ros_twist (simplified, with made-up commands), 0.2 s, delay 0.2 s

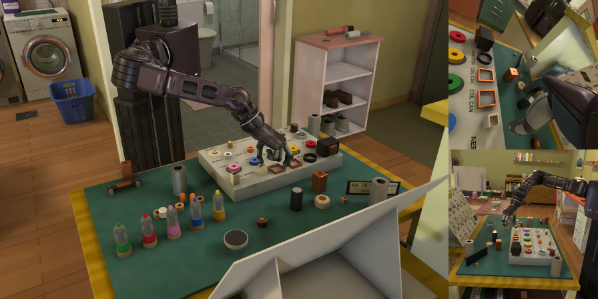R 572 -218 116, 0 0 -100, 96 28 0, 51, tips 12 8 104, 20 71 105, 5 71 105, -8 34 56, -18 33 50. Base. Camera 966 -993 640, -51 71 -49, 83 56 -4

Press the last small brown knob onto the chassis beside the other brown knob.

twist: {linear: {x: 0.057, y: -0.214, z: -0.036}, angular: {x: 0.00, y: 0.00, z: 0.00}}
gripper: {position: 0.051}
thumb: {thumb_x: 0.000, thumb_y: 0.000, thumb_z: 0.000}
index: {index_x: 0.000, index_y: 0.000, index_z: 0.000}
middle: {middle_x: 0.000, middle_y: 0.000, middle_z: 0.000}
ring: {ring_x: 0.000, ring_y: 0.000, ring_z: 0.000}
little: {little_x: 0.000, little_y: 0.000, little_z: 0.000}
cmd_vel: {linear: {x: 0.000, y: 0.000}, angular: {z: 0.00}}
